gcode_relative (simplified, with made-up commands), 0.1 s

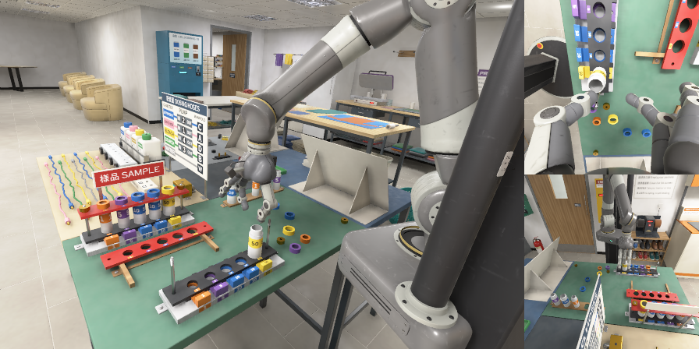R 369 307 965, 4 0 -100, 94 35 4, 49, tips 0 -37 176, 30 115 165, 0 35 178, -30 116 164. Base. Camera -275 549 1347, 86 -35 -37, -35 -94 8

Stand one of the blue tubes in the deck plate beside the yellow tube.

G91 G1 X24.9 Y-4.0 Z5.7 A0.0 B0.0 C0.0 S50.0
M100 (ring) 0.0 1.2 -1.4
